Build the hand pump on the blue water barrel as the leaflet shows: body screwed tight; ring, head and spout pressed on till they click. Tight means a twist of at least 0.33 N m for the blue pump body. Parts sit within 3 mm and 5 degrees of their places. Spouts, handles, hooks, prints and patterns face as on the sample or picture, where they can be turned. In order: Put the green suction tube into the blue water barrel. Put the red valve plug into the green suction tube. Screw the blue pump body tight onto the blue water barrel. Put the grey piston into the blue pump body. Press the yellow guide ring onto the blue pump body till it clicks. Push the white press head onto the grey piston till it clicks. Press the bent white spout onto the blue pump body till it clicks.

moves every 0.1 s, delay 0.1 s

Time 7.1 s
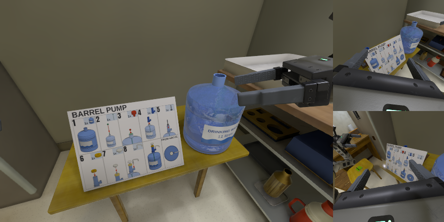C534 R531524313411533532537510592110e621554261 L426523296542535584585518450110e382572235 E487534

hold
B501500505
B502500517
B504500533
R499500500 L499500499 B507500548
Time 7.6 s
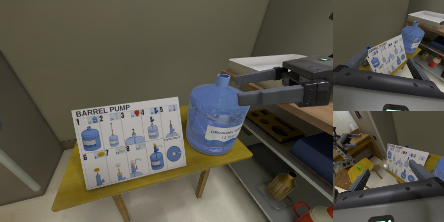C534 R531524313411533532537510592110e620554261 L426523296542535584585518450110e382572235 E487534

B508500560
B509501566
B509501567
B509501563
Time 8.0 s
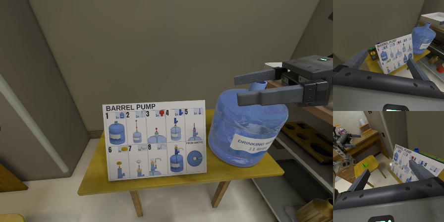C534 R531524313411533532537510592110e621554261 L426523296542535584585518450110e383572235 E487534

R500500500 B507500555
B506500544
B504500529
B502500513
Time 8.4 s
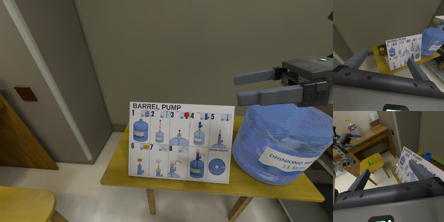C534 R531524313411533532537511592110e621554261 L426523296542535584585518450110e383572235 E487534

R501500499 L501500501 B508500502
B523500498
R500501502 B538500499
B546500500
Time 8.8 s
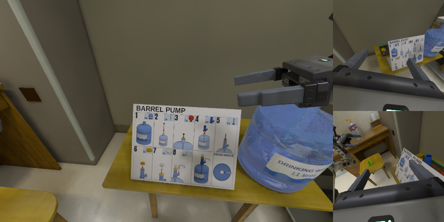C534 R531524313411533532537510592110e621554261 L426523296542535584585518450110e382572235 E487534

L500500500 B545500501
B536500501
B519500500
B504500497
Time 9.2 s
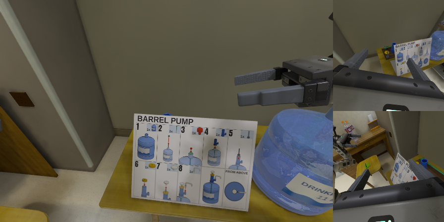C535 R531524313411533532537511592110e621554260 L426524296542535584585518450110e383571235 E487534

B498500490
B498500480
R501500501 B499500470
B500500460
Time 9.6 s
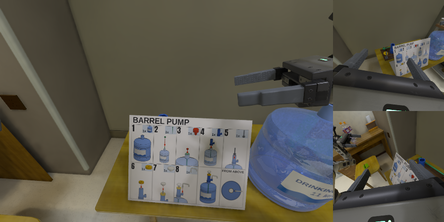C534 R531524313411533532537510592110e621554261 L426523296542535584585518450110e382572235 E487534

L501500501 B501500452
B501500444
B500500437
B500500432
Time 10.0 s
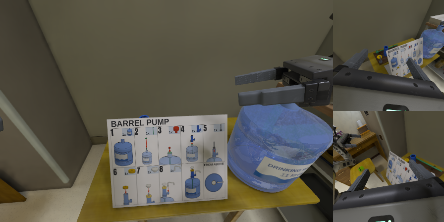C534 R531524313411533532537510592110e621554261 L427523297542535584585518450110e382571235 E487534

R501500499 B500500428
B500500424
B500500422
B500500421
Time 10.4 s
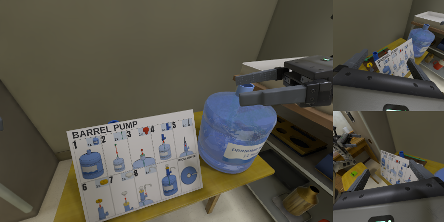C534 R532524313411533532537510592110e620555261 L427523297542535584585518450110e382571235 E487534

B500500422
B500500424
B500500428
B500500433
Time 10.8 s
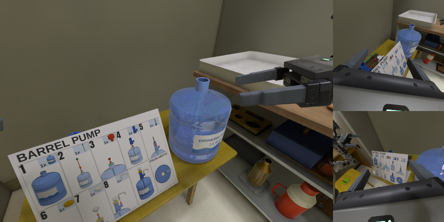C534 R532524313411533532537510592110e620555261 L427523297542535584585518450110e382571235 E487534

B500500438
B500500444
R499500500 B500500452
B500500461
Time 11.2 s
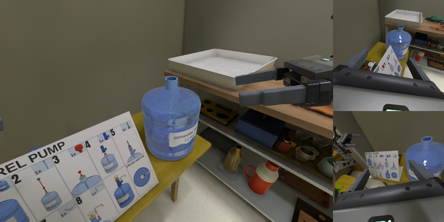C534 R532524313411533532537510592110e620554261 L426523297542535584585518450110e382571235 E487534

B500500471
B500500480
R499500501 L499500499 B500500490
hold
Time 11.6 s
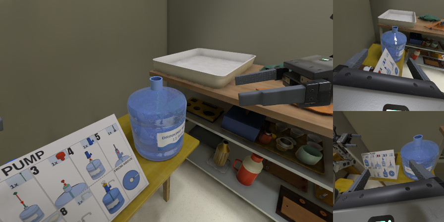C534 R531524313411533532537510592110e620554261 L426523297542535584585518450110e382572235 E487534

hold
hold
hold
E510500
E534498
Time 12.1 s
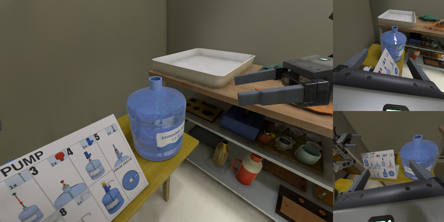C534 R532524313411533533538510592110e621554260 L427523297543535583584518450110e382572236 E487534

E568497
E600495
E621494
E626494
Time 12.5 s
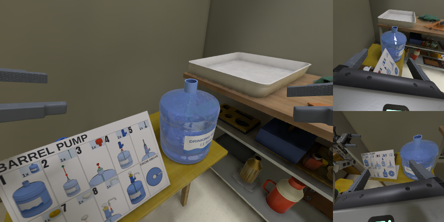C533 R559524295429533563569510572110e623554213 L455524318570535563561518422110e392572277 E508533

E615495
E588496
E553498
hold
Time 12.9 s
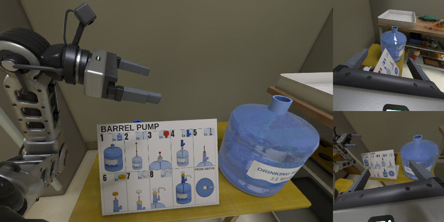C532 R580524264461533586592510537110e604555163 L495524327589535528523518404110e420572316 E533532

hold
hold
hold
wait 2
L496501507498499503497
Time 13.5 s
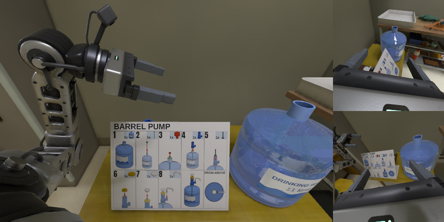C532 R581524261464533587593510534110e602555160 L498524328590535525520518404110e423572319 E534532

L492502515496498506492
L487505524493496509500
L484509530491493511495
L482512531490491512500
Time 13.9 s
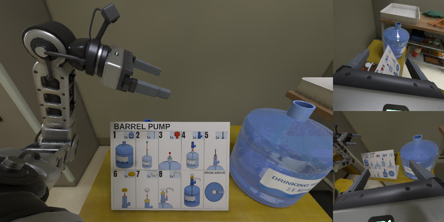C532 R581524261464533587593510534110e602555160 L494526335585546526523512403097e418566320 E534532

L482514530490490511495e481480498
L483516529491488510500
L484517527491487509496
L484518524491486508500e482482494
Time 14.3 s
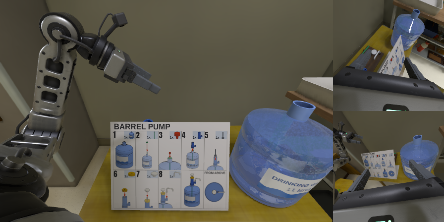C532 R581524261464533587593510534110e602555160 L486532349571563531537503407088e411559319 E534532

L484519523491486508497e479480492
L485520522491486507500
L486520521491485506497
L486521519491485505500
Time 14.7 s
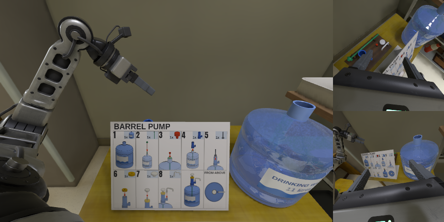C532 R581524261464533587593510534110e602555160 L479541359556575534556495418082e404552317 E534532

L487521518492484504497
L487522518492484503500
L487521517492484503497
L488522515492484502500
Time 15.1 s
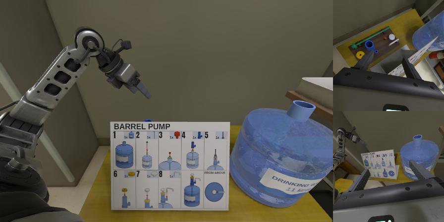C532 R581524261464533587593510534110e602555160 L473551367543583536575489435076e403551316 E534532

L489522515492484502497
L489522514492484501500
L489522514492484500500
L489523513492483500500
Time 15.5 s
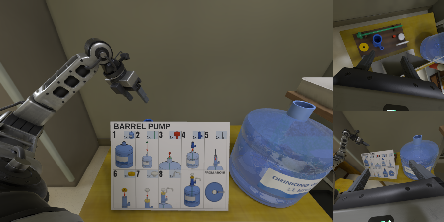C532 R581524261464533587593510534110e602555160 L468560373533588534589484457073e403552316 E534532

L489523513493483500495
L490522512493483499500
L490523512493483498500e505510500
L490523512494484498500e505511500
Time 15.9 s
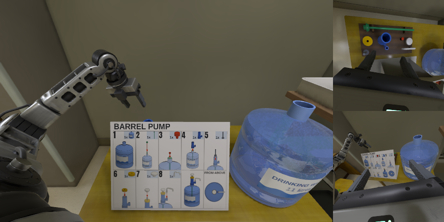C532 R581524261464533587593510534110e602555160 L463570379526591531596479484068e405555316 E534532

L491523511494484498496
L491522511494483497500
L491522512494483497500
L491523512495483497500
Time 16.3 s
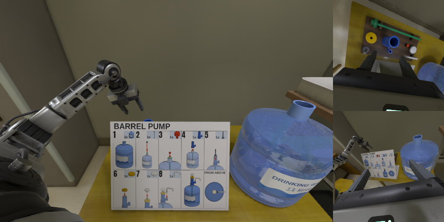C532 R581524261464533587593510534110e602555160 L459581384522593528596474511064e407558316 E534532

L492522512495483496496
L492522511495483495500
L492521512495483495497
L492521512496483495500
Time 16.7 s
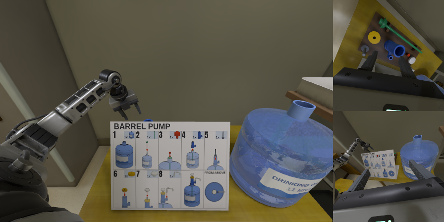C532 R581524261464533587593510534110e602555160 L455591389521594526588470537057e409562316 E534532

L493521512497484494500
L493521511497484493500
L493521511497483493496
L493521512497483493500
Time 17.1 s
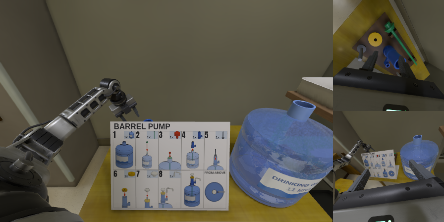C532 R581524261464533587593510534110e602555160 L452600394524593527572465560053e412566315 E534532

L493519512498484493500
L493519512498484493500e509511498
L494519512499483493496
L495518512500483492500
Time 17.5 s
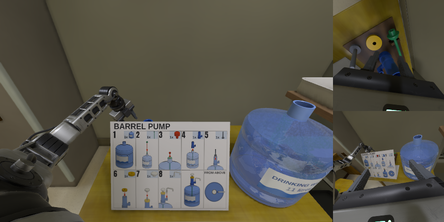C532 R581524261464533587593510534110e602555160 L449609400527592529550461577049e415571315 E534532

L494517512500484492500
L495516512501484492500
L496515511502484492497
L496514510502484492500
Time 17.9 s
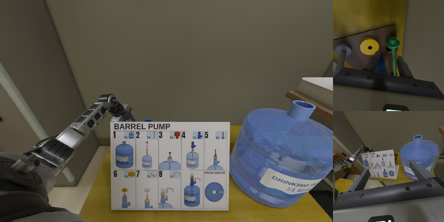C532 R581524261464533587593510534110e602555160 L447616405530588537524455586046e418575313 E534532

L497512510503485492500
L498508508503489494500
L499505505502492496500
hold
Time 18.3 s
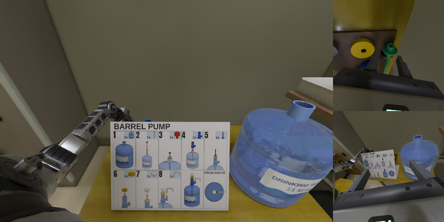C532 R581524261464533587593510534110e602555160 L445621409531583546502451587046e419578311 E534532

hold
hold
L499505504
L498511508501500500500
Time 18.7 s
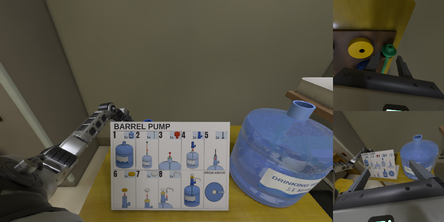C532 R581524261464533587593510534110e602555160 L446622409530583548500450587046e420578312 E534532

L498516510501499500500
L497517512
L498516511
L500512507
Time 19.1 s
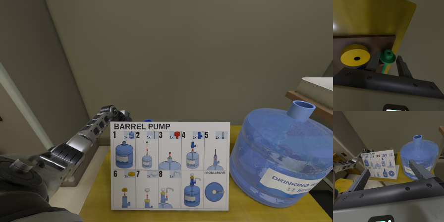C532 R581524261464533587593510534110e602555160 L444629414530582548499450586046e426577316 E534532

L500506503
hold
hold
L500500500500500500468
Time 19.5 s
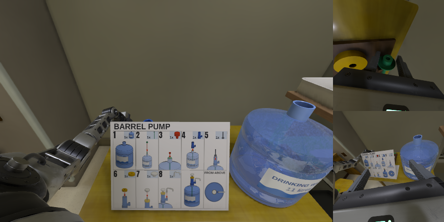C532 R581524261464533587593510534110e602555160 L444631415530582549499449586046e427577317 E534532

hold
hold
hold
hold
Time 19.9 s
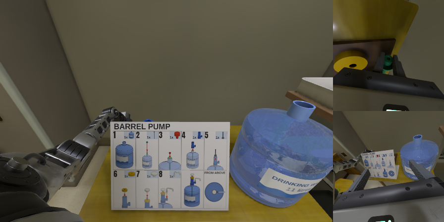C532 R581524261464533587593510534110e602555160 L444631415530582548499450586022e427577317 E534532

hold
R500498500 L500498500500500500492
R500494500e500494500 L500493500e502495500
R500488500e499488500 L500487500e502488500
R500482500e500482500 L500482500e501481500
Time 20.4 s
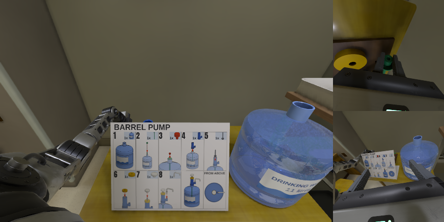C532 R581524261464533587593510534110e602555160 L444630415530582549499449586022e427577317 E534532

R500477500e501477500 L500477500e499479500
R500474500e502474501 L500474500e498478500
R500475500e502476501 L500475499e498479500
R500478500e500479500 L500479499e499479500
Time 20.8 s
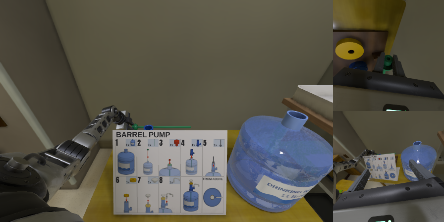C532 R581522261464533587593510535110e603553160 L444629415530582548499450586022e426577317 E534532

R500480500e499480499 L500480500e500479500
R500481500e499480499 L500480500e501479501
R500479500e500479500 L500478500e500479500
R500479500e500480500 L500479500e500479500
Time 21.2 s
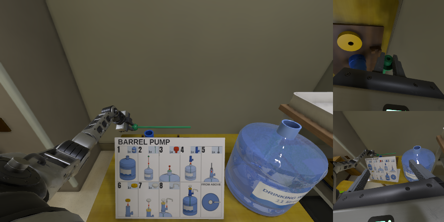C532 R581523261464533587593510534110e603553160 L444629415530582548499450586022e426577317 E534532

R500480500e500480500 L500479500e500479501
R500480500e500480500 L501480500e501479501
R500479500e500479500 L500479500e501479500
R500480500e499480500 L500480500e501479500
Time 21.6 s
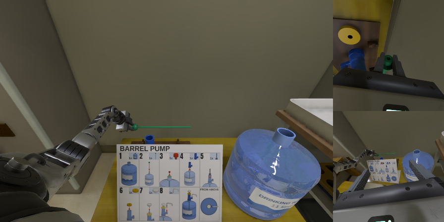C532 R581523261464533587593510534110e603553160 L444629415530582548499450586022e427577317 E534532

R500484500e498483499 L500483500e502479501
R500489500e497489499 L500489500e502484501
L500496500
hold
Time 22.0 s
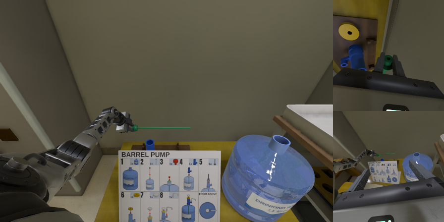C532 R581525261464533587593510534110e602555160 L444631415530582548499450586022e427577317 E534532

hold
hold
hold
L502493500499502502505
L504485501498505505500
